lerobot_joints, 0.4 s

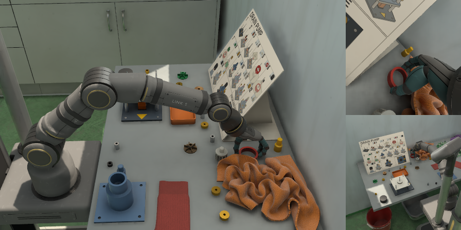R joints 1 37 3 74 -4 32 3, 652 24 19, 0 0 -100, 100 1 0, 56, tips 13 5 105, 18 74 106, 3 74 106. Torso joints 374. Base. Camera 410 -754 809, 1 77 -63, 100 -3 -1
{"j1.pos": 1.1, "j2.pos": 36.8, "j3.pos": 3.3, "j4.pos": 73.9, "j5.pos": -4.0, "j6.pos": 32.4, "j7.pos": 3.2, "grip.pos": 70, "thumb_x.pos": 12.7, "thumb_y.pos": 4.7, "thumb_z.pos": 104.5, "index_x.pos": 18.1, "index_y.pos": 73.7, "index_z.pos": 105.6, "middle_x.pos": 3.2, "middle_y.pos": 73.8, "middle_z.pos": 105.5, "t1.pos": 374.3, "forward.pos": 0.0, "left.pos": 0.0, "turn_left.pos": 0.0}

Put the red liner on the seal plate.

{"j1.pos": 1.1, "j2.pos": 37.1, "j3.pos": 3.3, "j4.pos": 74.3, "j5.pos": -4.0, "j6.pos": 31.8, "j7.pos": 3.2, "grip.pos": 46, "thumb_x.pos": 12.8, "thumb_y.pos": 15.8, "thumb_z.pos": 104.5, "index_x.pos": 17.7, "index_y.pos": 66.7, "index_z.pos": 105.6, "middle_x.pos": 3.2, "middle_y.pos": 68.3, "middle_z.pos": 105.6, "t1.pos": 374.3, "forward.pos": 0.0, "left.pos": 0.0, "turn_left.pos": 0.0}
